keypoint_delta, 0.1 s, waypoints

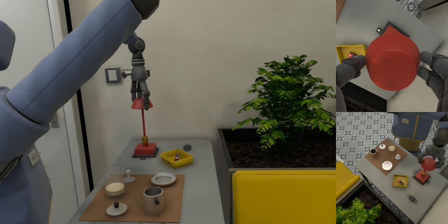R -135 211 1157, 1 100 1, -41 0 91, 92, tips 0 -57 177, 15 58 178, -15 58 178. Base. Camera 1279, -1 22 98, 100 6 0

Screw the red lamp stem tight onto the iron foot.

R500500500457501506541500496t500518499i500487499m500487500 B500500500
